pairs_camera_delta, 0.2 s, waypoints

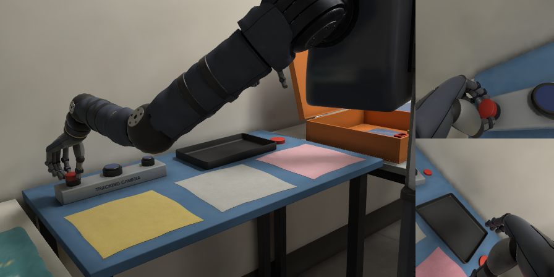R 197 -177 1354, 5 96 26, -77 -13 62, 96, tips 15 -12 123, 21 106 124, 4 106 125, -13 107 122, -28 104 102. L -368 96 1135, 3 96 28, 83 13 -55, 30, tips 14 -24 124, 22 -70 126, 3 -69 125, -12 -62 122, -28 -64 109. Base. Camera 441, -6 -96 -26

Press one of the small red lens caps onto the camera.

R: position x=-1 y=+0 z=+1 rotation rx=+0.0 ry=+0.0 rz=-0.1 | L: position x=+1 y=+10 z=+2 rotation rx=-0.4 ry=+0.2 rz=-0.5 grip=-15 thumb thumb_x=+5 thumb_y=-37 thumb_z=-14 index index_x=-2 index_y=+25 index_z=-9 middle middle_x=+2 middle_y=+13 middle_z=-5 ring ring_x=+0 ring_y=+0 ring_z=+0 | base forward=+0 left=+0 turn_left=+0.0
